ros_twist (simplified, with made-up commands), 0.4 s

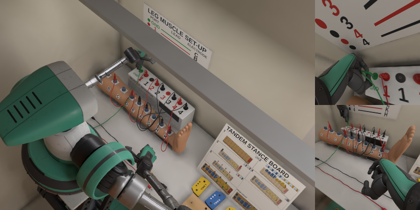R 276 -79 937, -7 50 -86, 99 13 0, 11, tips 17 28 106, 17 66 108, 7 43 74, -10 40 66, -22 39 59. L 634 286 989, 4 3 -100, -87 -50 -5, 1, tips 18 -34 107, 19 -55 110, 7 -46 62, -10 -43 55, -22 -42 50. Base. Camera -264 -632 2420, 44 38 -81, 71 -70 6

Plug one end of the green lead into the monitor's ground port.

right_twist: {linear: {x: 0.000, y: 0.000, z: 0.000}, angular: {x: 0.00, y: 0.00, z: 0.00}}
right_gripper: {position: 0.011}
right_thumb: {thumb_x: 0.000, thumb_y: 0.000, thumb_z: 0.000}
right_index: {index_x: 0.000, index_y: 0.000, index_z: 0.000}
right_middle: {middle_x: 0.000, middle_y: 0.000, middle_z: 0.000}
right_ring: {ring_x: 0.000, ring_y: 0.000, ring_z: 0.000}
right_little: {little_x: 0.000, little_y: 0.000, little_z: 0.000}
left_twist: {linear: {x: 0.001, y: -0.002, z: -0.029}, angular: {x: 0.00, y: 0.00, z: 0.00}}
left_gripper: {position: 0.000}
left_thumb: {thumb_x: 0.000, thumb_y: 0.000, thumb_z: 0.000}
left_index: {index_x: 0.000, index_y: 0.000, index_z: 0.000}
left_middle: {middle_x: 0.000, middle_y: 0.000, middle_z: 0.000}
left_ring: {ring_x: 0.000, ring_y: 0.000, ring_z: 0.000}
left_little: {little_x: 0.002, little_y: 0.000, little_z: 0.003}
cmd_vel: {linear: {x: 0.000, y: 0.000}, angular: {z: 0.000}}
